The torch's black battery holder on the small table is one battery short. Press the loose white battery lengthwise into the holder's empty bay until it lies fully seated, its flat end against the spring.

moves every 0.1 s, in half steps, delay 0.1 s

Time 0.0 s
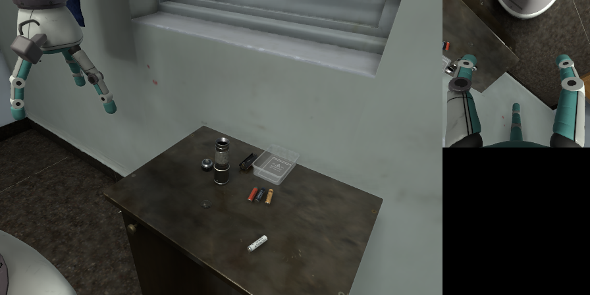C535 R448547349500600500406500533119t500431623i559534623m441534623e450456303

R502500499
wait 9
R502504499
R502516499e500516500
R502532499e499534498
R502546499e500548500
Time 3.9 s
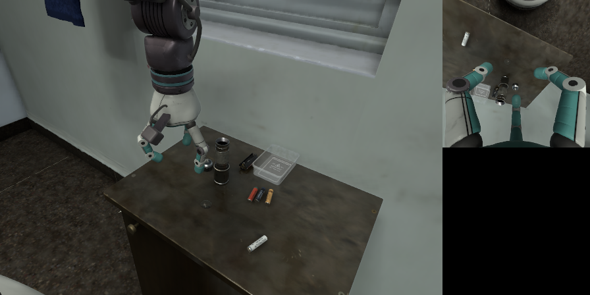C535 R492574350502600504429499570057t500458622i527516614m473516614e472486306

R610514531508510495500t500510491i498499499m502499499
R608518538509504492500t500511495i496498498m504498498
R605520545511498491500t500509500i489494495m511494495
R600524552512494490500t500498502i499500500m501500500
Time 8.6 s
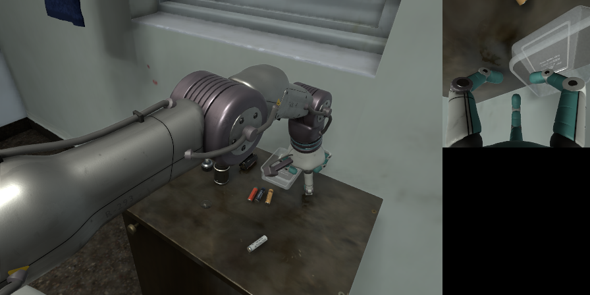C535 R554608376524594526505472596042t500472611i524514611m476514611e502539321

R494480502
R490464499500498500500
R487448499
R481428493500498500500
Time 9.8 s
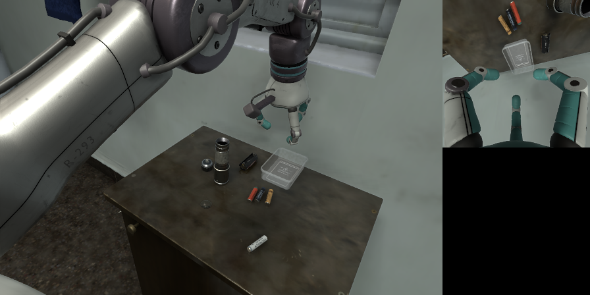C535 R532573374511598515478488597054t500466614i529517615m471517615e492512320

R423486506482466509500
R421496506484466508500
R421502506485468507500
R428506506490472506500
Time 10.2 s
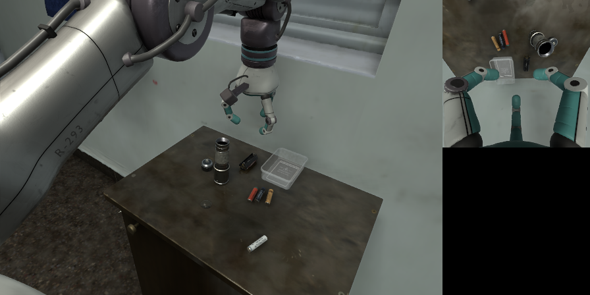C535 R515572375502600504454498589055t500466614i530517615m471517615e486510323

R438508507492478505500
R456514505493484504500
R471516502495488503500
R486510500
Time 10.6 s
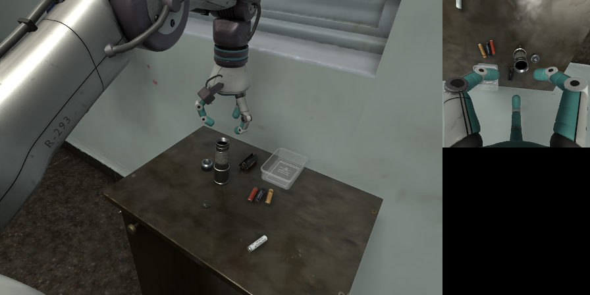C535 R506575376500600500445500583055t500466614i530517615m471517615e481510325

hold
hold
hold
R499512498t500503498i496498496m504498496
R499526498t500505497
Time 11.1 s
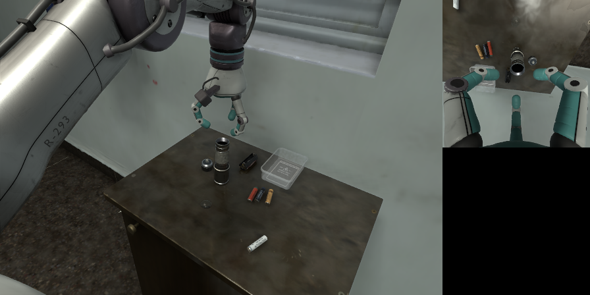C535 R506576376500600500445500583053t500467614i529517614m471517614e481510326

R499540498i496498497m504498497
R500546500t500501499i499499500m501499500
R500546500i499499500m501499500
R499540498t500498502i497498499m503498499
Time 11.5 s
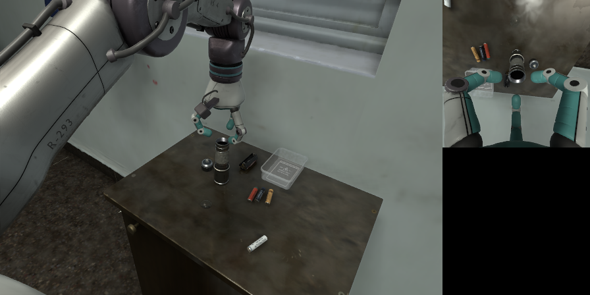C535 R505585377500600499445500583046t500470612i526515612m475515612e481513327

R499530498t500502500i494496497m506496497
R499520498t500500499i499499499m501499499
R502510499t500502498i502501500m498501500
R501504497t500501499i503502501m497502501
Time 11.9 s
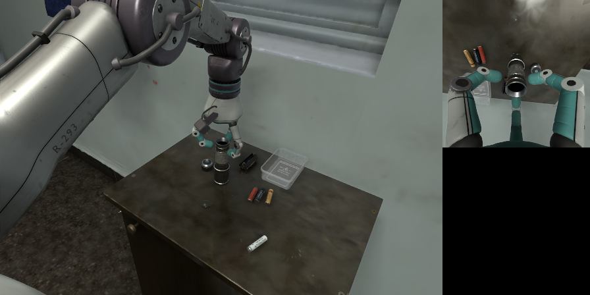C535 R505589377500600500445500583040t500470612i522513610m478513610e482515328

hold
Rt500506500i496498501m504498501
R502498499t500506500
Rt500506500
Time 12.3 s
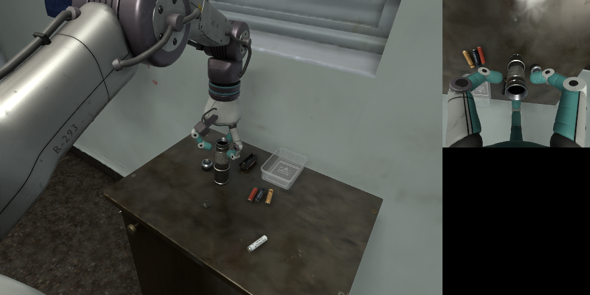C535 R505590377500600500445500583040t500474611i523513611m477513611e482515328

Ri495497500m504497500
Rt500502500i495497500m505497500
Rt500502500
Rt500497500i495497500m505497500
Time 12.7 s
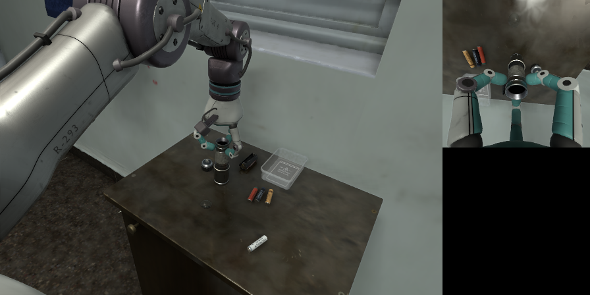C535 R505589377500600500445500583028t500478611i517510612m483510612e482515328

Rt500499500i499499499m501499499
Rt500501499i496498497m504498497
Rt500505497i494496495m506496495
Rt500506497i492496495m508496495
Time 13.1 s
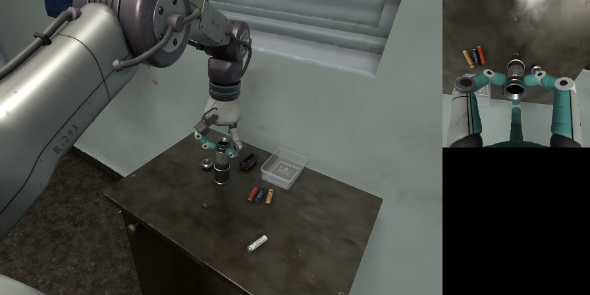C535 R505590377500600500445500583025t500479610i516509610m484509610e482515328

hold
Rt500504499
hold
hold
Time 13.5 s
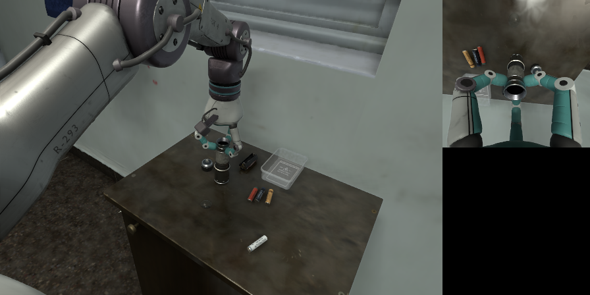C535 R505590377500600500445500583025t500479610i516509610m484509610e482515328

R499494498
R498488497
R490488492500498500500
R482492487500496500500
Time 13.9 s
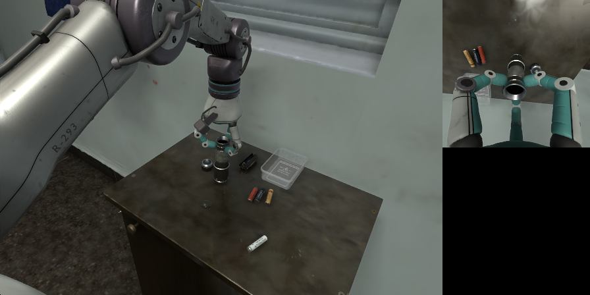C535 R505588376500600500445500583025t500479610i516509610m484509610e481513327

R482498487
R485504488500498500500
R493508493
R498506497t500503498i495497497m505498497
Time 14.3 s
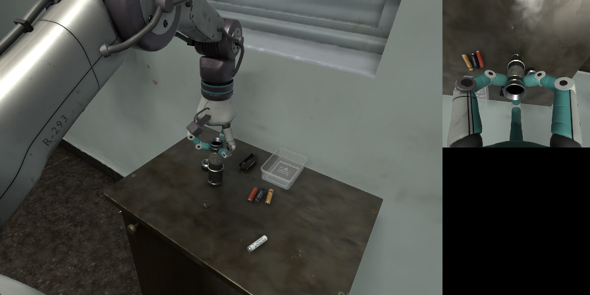C535 R501589374500600500443500582025t500479610i516509610m484509610e480510326

Rt500501499i498499499m502499499
R499500498t500499500i501500500m499500500
Rt500497500i503502500m497502500
Rt500495500i504502500m496502500
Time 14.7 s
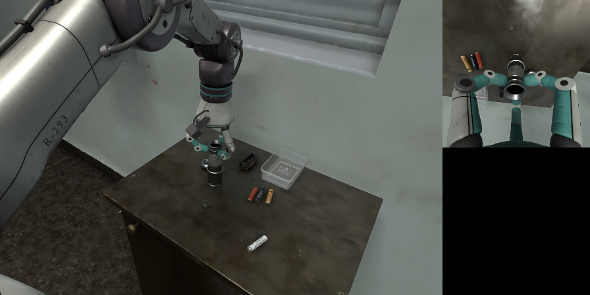C535 R501590374500600500443500582028t500478610i517510611m483510611e479510326

R502498499t500490500i509505500m490506500
Rt500494500m492505500
Rt500497501
Rm498501500
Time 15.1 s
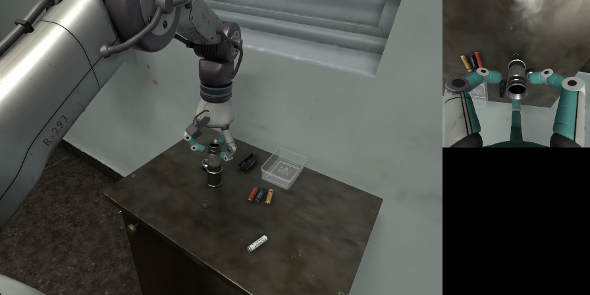C535 R501589374500600500443500582045t500470611i525514611m475515611e480510326

hold
hold
R501484497m500500501
R502468496
R503452491
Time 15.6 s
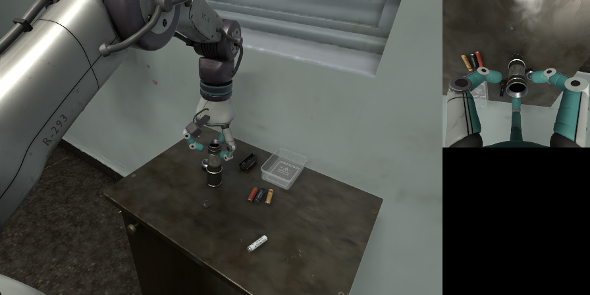C535 R501587374500600500443500582046t500470611i526515611m474515611e479509326

R509448480t500504500i496498500m504497500
R520458454500496500500t500506500
R532478425500490500500t500506500i496498500m505497500
R539498406500486500500t500504500i496498500m504497500
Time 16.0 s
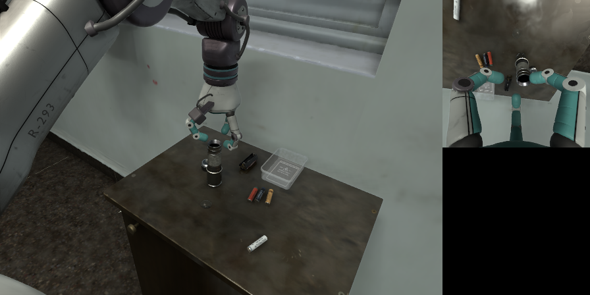C535 R506579363500600500440500580037t500476611i523513611m478512611e480501319

R542510402500488500500t500503500i496498500m504498500
R543520404500492500500i496498500
R539530406t500498500i499500500m501500500
R536540412498500501500t500502498i495497498m506497497
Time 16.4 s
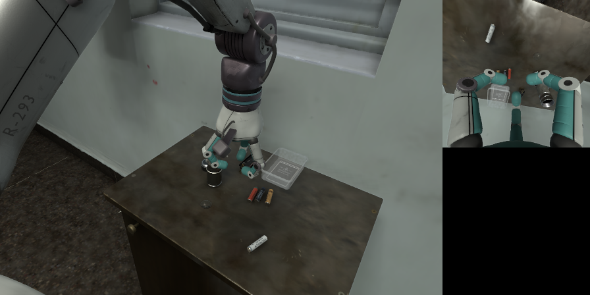C535 R513583347500600500436500577031t500478611i519511611m481511611e485494309

R532546425498504501500t500501500i499499500m501500500
R524550444t500504498i494497497m506497497
R516550461500504500500t500499501i501500501m499501501
R508542478t500500501m498501501
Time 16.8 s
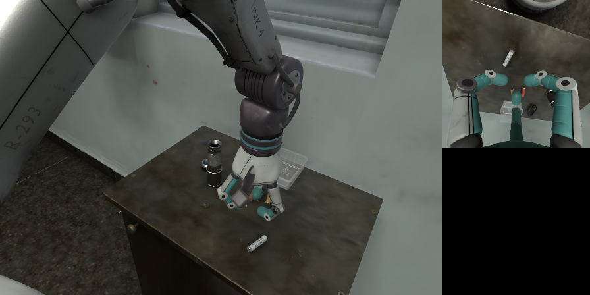C535 R519594334500600500438500578025t500479610i516509610m485509610e490495306

R503532491
R501518497
hold
hold
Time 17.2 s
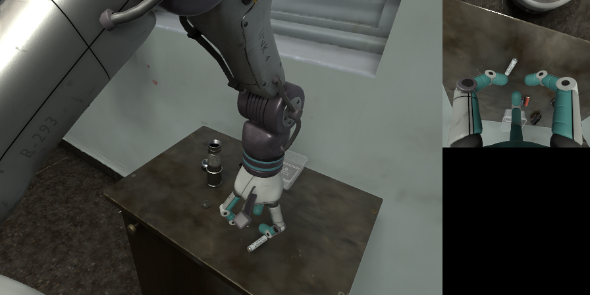C535 R519597333500600500438500578028t500479612i518510611m482510611e492498307

hold
R502512499t500501499i499500500m501500500
R502530496
R504546495500498500500
R502554496t500501500
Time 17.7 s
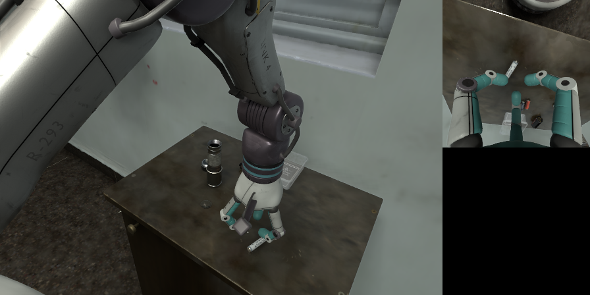C535 R519602333500600500437500578027t500480611i517510611m483510611e494501308

R502554499
R500548500
R499534498
R499520498
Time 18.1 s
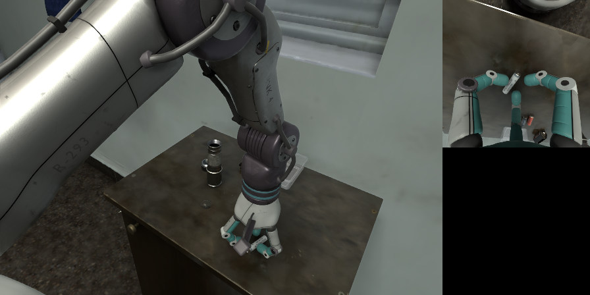C535 R520613333500600500437500578026t500480611i517510611m483510611e498507311

hold
hold
Rt500504501i496498501m504498501
hold
Rt500504500
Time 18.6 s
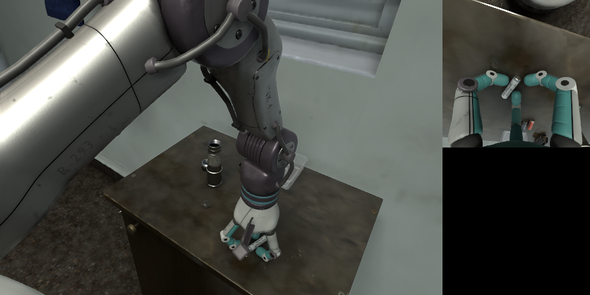C535 R520613333500600500437500578021t500483611i515509611m485509611e498508311

Rt500504500i496497500m504498500
Ri495497500m504497500
Rt500504500
Rt500498500i495497500m499500500
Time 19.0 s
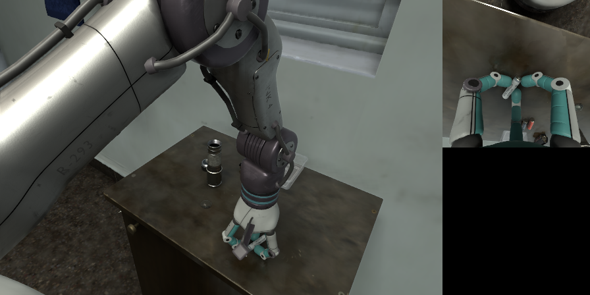C535 R520613333500600500437500578014t500486611i512507611m488507611e498508311

Ri495497500m499500500
hold
Ri495497500
R502504499i495497500
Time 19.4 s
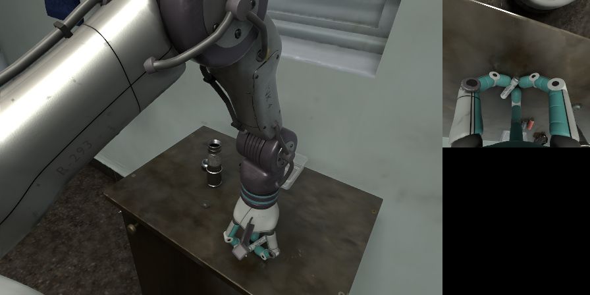C535 R519613333500600500437500578014t500483611i508505612m488507611e498508311

hold
Ri495497500
Rt500503499i498499498m502499499
Rt500505498i495497496m505497497
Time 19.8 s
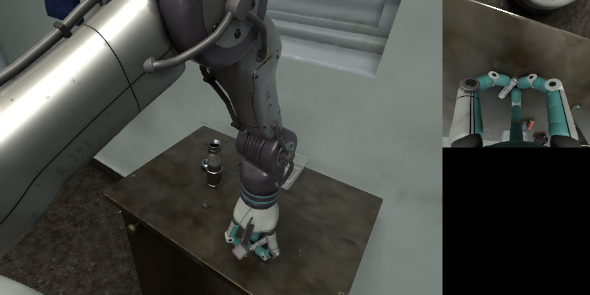C535 R519613333500600500437500578012t500483611i506504612m488507611e498508311

hold
hold
R500502500
hold
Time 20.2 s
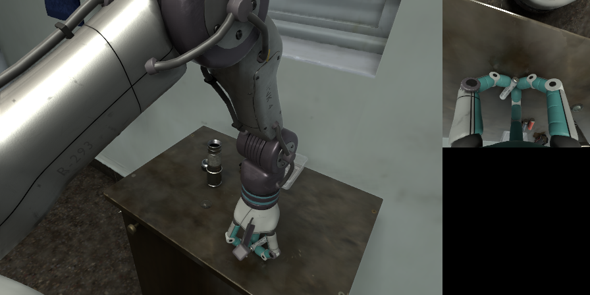C535 R520613333500600500437500578008t500484611i506504611m492505609e498508311

hold
R500494500
R500484500
R500468500
R500452500500502500500
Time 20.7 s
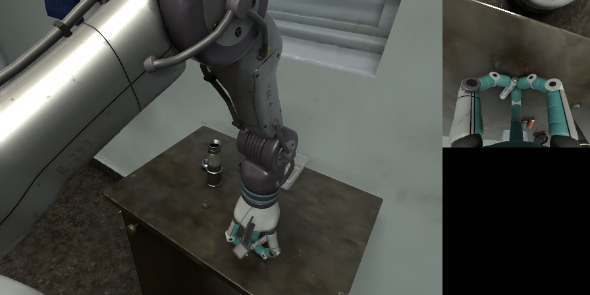C535 R520610333500600500437500578008t500484611i507504611m492504609e497506311

R500436504502512499500
R501428509503528498500
R501430513505550497500
R503440519505568497500
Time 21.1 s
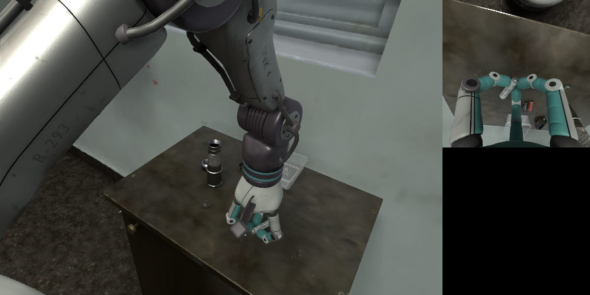C535 R520597335502600502453499588008t500484611i507504611m492504609e492497307

R502452525508580497500
R501462528509582496500
R501470531511584498500
R503474534512584500500
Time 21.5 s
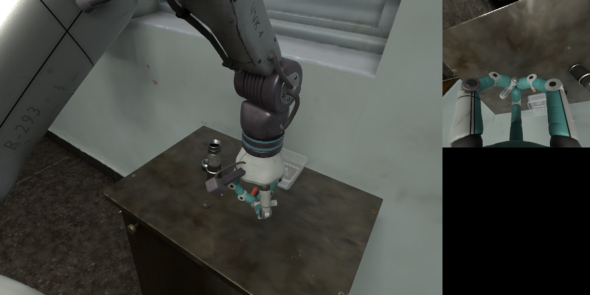C535 R520589339505600505499495600008t500484611i507504611m492504609e488493306

R502480537513584501500
R502484539514582500500
R503486541516582502500
R502488544517584504500
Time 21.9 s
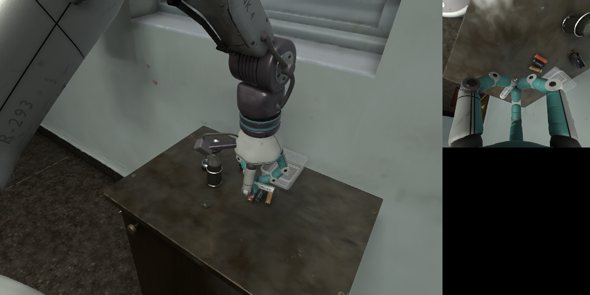C535 R521585347509599510554486583008t500484611i507504611m492504609e486493307

R501492547516584506500
R502494548519582507500
R503496553519582507500
R502500556520582509500
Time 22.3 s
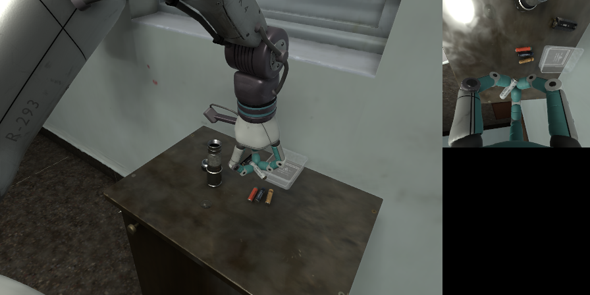C535 R521583357512598516591482538008t500484611i507504611m492504609e486496311

R503504560521582510500
R503508564522580512500
R503514572521580515500
R504522576521576515500
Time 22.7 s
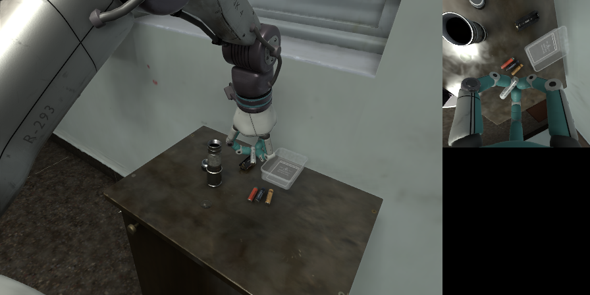C535 R522585372515596522596491474008t500484611i507504611m492504609e486503317

R504534576520564513500
R503544572516550511500
R502548556510528508500
R502548537
